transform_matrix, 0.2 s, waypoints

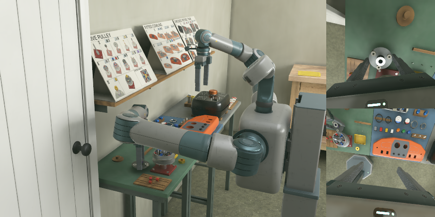R 432 -404 1154, 0 0 -100, 0 -100 0, 128. L 610 -32 839, -1 1 -100, 34 -94 -1, 87. Camera -115 1371 1632, 38 -87 -31, -92 -40 0
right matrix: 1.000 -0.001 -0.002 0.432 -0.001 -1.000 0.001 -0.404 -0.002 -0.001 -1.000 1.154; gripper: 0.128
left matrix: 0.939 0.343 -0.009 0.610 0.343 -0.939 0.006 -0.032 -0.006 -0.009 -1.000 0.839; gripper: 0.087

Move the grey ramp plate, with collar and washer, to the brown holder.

right matrix: 1.000 -0.001 -0.001 0.432 -0.001 -1.000 0.001 -0.404 -0.001 -0.001 -1.000 1.154
left matrix: 0.938 0.347 -0.003 0.620 0.347 -0.938 0.003 -0.042 -0.001 -0.003 -1.000 0.820; gripper: 0.077
